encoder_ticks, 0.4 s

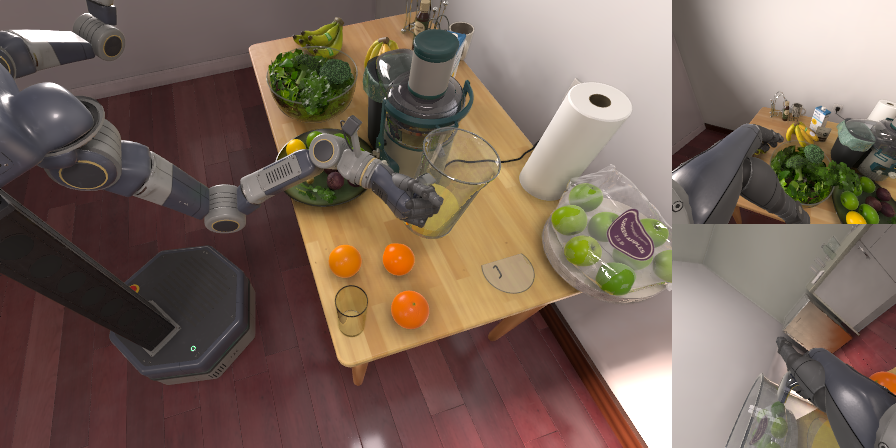R joints 33 37 12 83 115 49 -40, 439 -716 299, 65 -76 -1, -76 -65 -7, 0, tips 63 96 79, 22 45 67, 5 49 64, -12 47 60, -29 51 77. L joints 14 74 -18 75 54 -91 39, 614 60 401, -3 -69 -73, -100 8 -4, 96, tips 15 12 123, 21 -106 124, 4 -106 125, -13 -107 122, -28 -104 102. Torso joints 516. Camera 17 -818 824, 40 35 -85, 62 -79 -4
2428,2464,2185,2997,3360,2608,1590,0,63,96,79,22,45,67,5,49,64,-12,47,60,-29,51,77,2202,2886,1842,2907,2665,1009,2496,96,15,12,123,21,-106,124,4,-106,125,-13,-107,122,-28,-104,102,516

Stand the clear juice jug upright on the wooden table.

2449,2488,2193,3201,3501,2795,1238,0,64,96,80,23,45,63,5,50,60,-12,48,58,-29,50,76,2203,2884,1842,2908,2665,1010,2496,96,15,12,123,21,-106,124,4,-106,125,-13,-107,122,-28,-104,102,517
